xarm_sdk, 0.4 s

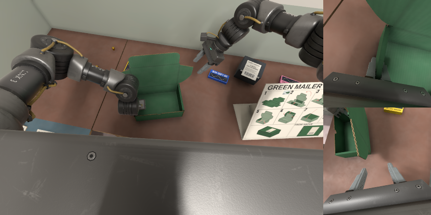R 597 -141 160, -9 46 -88, 97 25 4, 60. L 434 158 24, 43 8 -90, 17 -99 0, 9. Base. Camera 108 2 744, 41 3 -91, 6 -100 0
right.set_servo_cartesian([596.8, -140.7, 159.8, 177.7, -28.1, 105.6])
right.set_gripper_position(461)
left.set_servo_cartesian([433.8, 158.1, 24.0, -179.9, -25.7, 9.9])
left.set_gripper_position(73)
base.move(0.0, 0.0, 0.0)

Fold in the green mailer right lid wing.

right.set_servo_cartesian([596.7, -95.3, 140.5, 179.9, -39.1, 100.4])
right.set_gripper_position(472)
left.set_servo_cartesian([434.5, 161.1, 13.7, -179.7, -28.3, 9.7])
left.set_gripper_position(69)
base.move(-0.1, 0.0, 0.0)
